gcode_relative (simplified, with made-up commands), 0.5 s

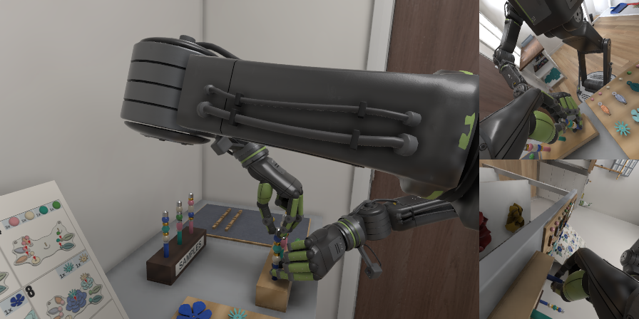R 429 279 70, 46 80 -37, -87 50 1, 0, tips 15 37 124, 16 57 125, 7 45 63, -10 43 56, -22 42 51. L 432 282 154, 0 0 -100, 54 84 0, 3, tips 16 -36 124, 24 -54 125, 6 -54 125, -10 -43 56, -22 -42 51. Base. Camera -65 479 404, 95 -22 -21, -22 -97 3

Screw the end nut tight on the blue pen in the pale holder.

T2 G91 G1 X1.4 Y-1.5 Z0.8 A-0.9 B0.3 C-50.0 S0.0
